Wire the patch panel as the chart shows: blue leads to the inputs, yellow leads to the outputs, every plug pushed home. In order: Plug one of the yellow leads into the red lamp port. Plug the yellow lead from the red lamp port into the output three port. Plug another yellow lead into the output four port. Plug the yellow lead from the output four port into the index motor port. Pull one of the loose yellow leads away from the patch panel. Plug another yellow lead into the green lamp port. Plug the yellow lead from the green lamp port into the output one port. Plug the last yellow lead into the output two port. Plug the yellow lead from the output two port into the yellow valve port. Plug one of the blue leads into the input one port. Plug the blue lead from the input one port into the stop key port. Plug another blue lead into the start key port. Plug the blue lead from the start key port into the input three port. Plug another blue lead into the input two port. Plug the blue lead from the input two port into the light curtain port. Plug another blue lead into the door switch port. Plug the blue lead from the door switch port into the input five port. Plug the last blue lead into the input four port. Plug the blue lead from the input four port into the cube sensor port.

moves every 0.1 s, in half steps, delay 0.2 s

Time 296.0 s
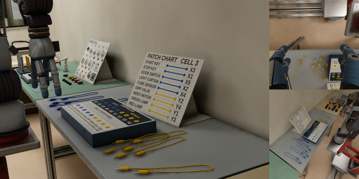C514 R426558510500600500456500590126t518426647i518574647m482574647r482426647e366464576

hold
R500504500
R501514502e503514501
R503528501e506530504
R503542501e506542506
R500550500e508544504
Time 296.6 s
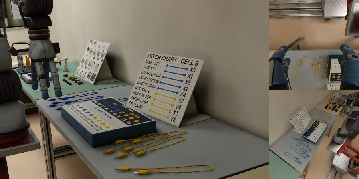C514 R426560510500600500456500590126t518426647i518574647m482574647r482426647e367465576

R500554500e507544502
R499552498e507544502
R500546500e505544503
R498542501e503544503
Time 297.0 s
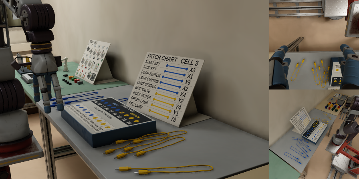C514 R427572510500600500456500590126t518426647i518574647m482574647r482426647e369476577

R498542501e501544504
R500542500e501544504
R500542500e503544501
R499542498e501544502
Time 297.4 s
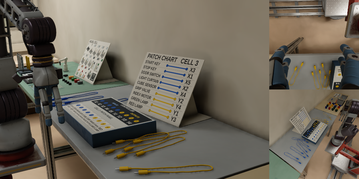C514 R426580510500600500456500590126t518426647i518574647m482574647r482426647e369483578

R499544498e501544502
R500544500e500544500
R500538500e499544503
R500526500e495540504
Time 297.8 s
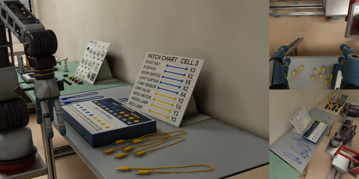C514 R426590510500600500456500590126t518426647i518574647m482574647r482426647e369494578

R500512500
hold
hold
hold
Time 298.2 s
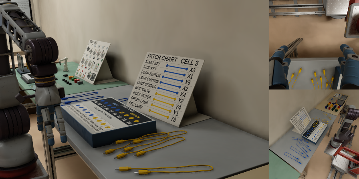C514 R426593510500600500456500590126t518426647i518574647m482574647r482426647e369499578

hold
R506502504497508497500t500501500i500499500m500499500r500501500
R515502508492516496500t500505500i500495500m500495500r500505500
R523502513487526494500t500508500i500492500m500492500r500508500
R528504516486532490500t500510500i500491500m500491500r500509500
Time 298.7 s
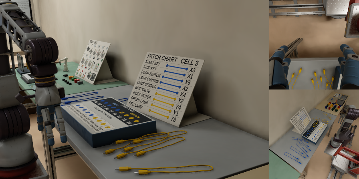C514 R427593510501600500458501591126t518426647i518573647m482573647r482427647e369499579

R529504518484534489500t500510500i500490500m500490500r500510500
R531504517484534489500t500508500i500490500m500490500r500510500
R532504519484534490500t500506500i500489500m500489500r500511500
R531504517484534490500t500505500i500489500m500489500r500511500
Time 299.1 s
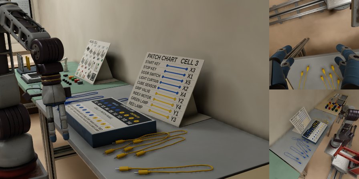C514 R432594513506599489478512597108t518438647i518562647m482562647r482438647e366499582

R531504517484534489500t500506500i500489500m500489500r500511500
R531502517484536489500t500507500i500489500m500489500r500511500
R532502519484536489500t500508500i500489500m500489500r500511500
R532504519484534490500t500508500i500489500m500489500r500511500
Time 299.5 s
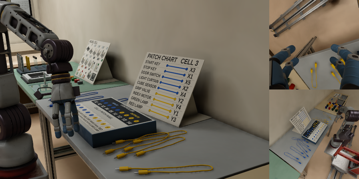C514 R439595516508597476503524597087t518446647i518549647m482549647r482451647e363499584

R529504518486534490500t500508500i500489500m500489500r500511500
R529504518486536488500t500508500i500489500m500489500r500511500
R529504518484536489500t500508500i500488500m500488500r500512500
R530504520484534490500t500509500i500488500m500488500r500512500
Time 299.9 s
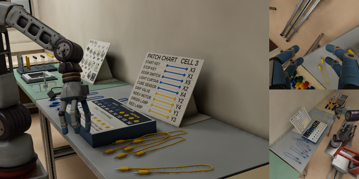C514 R445595520507593463529533590063t518457647i518535647m482535647r482465647e363499583

R530504520484534490500t500510499i500488499m500488499r500512499
R529504518484536489500t500511499i500494499m500494499r500506499
R529504518484536489500t500511500i500496500m500496500r500504500
R529502518486536488500t500511500i500498500m500498500r500502500
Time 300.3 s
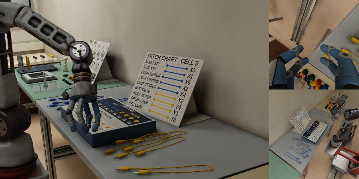C514 R451596523503587451553540575038t518468647i518521647m482521647r482479647e368499580

R530504520486534490500t500502499i500494498m500494498r500506498
R530504520484534490500t500509496i500482493m500482493r500518493
R530504520484534490500t500502500i500501500m500501500r500500501
R529502518484536489500t500503500i500498500m500498500r500502500
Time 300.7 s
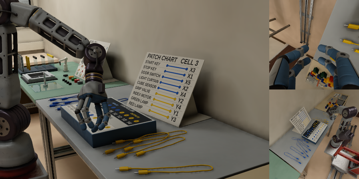C514 R456596527496581442573542554021t518480646i518516646m482516646r482484646e378500579

R527504518484536489500t500508498i500492497m500492497r500508497
R528504520484534490500t500500501i500505502m500505502r500494501
R530504520484534490500
R530504520484536490500
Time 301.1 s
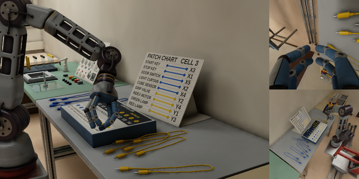C514 R463597531485574434588541525003t518488644i518506643m482507643r482493643e393502579

R528504520484536490500
R528504520484534490500
R528504520484534490500i500501500m500501500
R528504520484534490500
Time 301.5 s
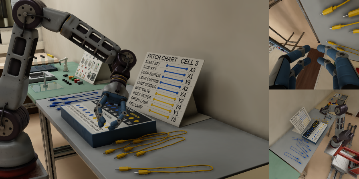C514 R468597535474569432593537501017t518483646i518516646m482516646r482484646e403505580

R528504520484536490500
R528506520484536490500
R530506520484534490500
R528508520484534489500
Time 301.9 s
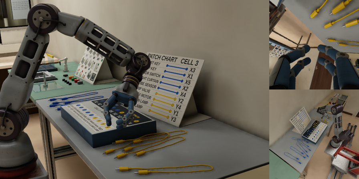C514 R473598540462563433592529474018t518483646i518517646m482517646r482483646e415511581

R528510520482536489500
R528512520482536491500
R528516520484534490500
R523518520484534490500
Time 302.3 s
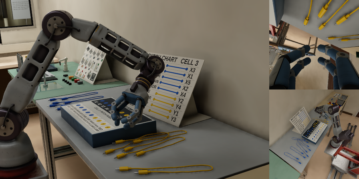C514 R478599544449559437584517449018t518483646i518517646m482517646r482483646e427518582

R520524517484534490500
R517530513486534490500
R511536507489524493500
R506536504492514496500
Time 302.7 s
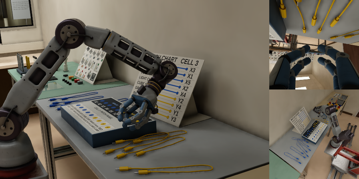C514 R483603548438556444570505428018t518483646i518517646m482517646r482483646e437526582

R501524502497506499500
hold
hold
hold
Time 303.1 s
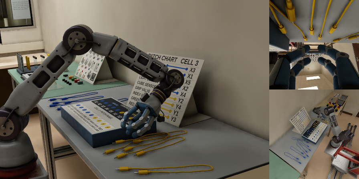C514 R485609550434555449560498420018t518483646i518517646m482517646r482483646e443531581

R496510499
R491524499
R489538499
R491544499
R496544499500502500500
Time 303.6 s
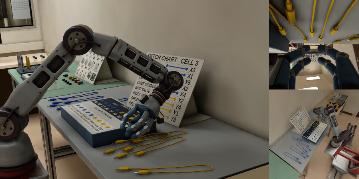C514 R483612550434555449560499420018t518483646i518517646m482517646r482483646e443531581

R497538499
R500526500
R500516500
R500508500
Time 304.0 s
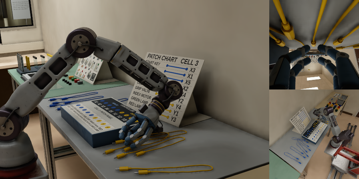C514 R482620549433555450559499420018t518483646i518517646m482517646r482483646e446534580

hold
hold
Rt500503500i500497500m500497500r500502500
Rt500504500i500495500m500495500r500504500
Rt500504500
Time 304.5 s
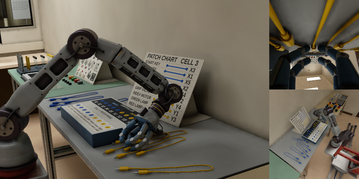C514 R482622549433555450559499420018t518483646i518517646m482517646r482483646e446535580

Rt500504500i500495500m500495500r500504500
Rt500499500i500499500m500495500r500504500
Rt500499500m500495500r500504501
Rm500495500r500504501
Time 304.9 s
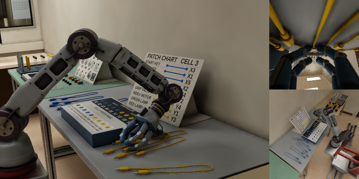C514 R483622549433555450559499420011t518487647i518513647m482510647r482488646e446534580

Rm500495500r500505500
Rr500506500
Rt500504499i500494498m500496498r500505498
Rt500507497i500489496m500491495r500509495
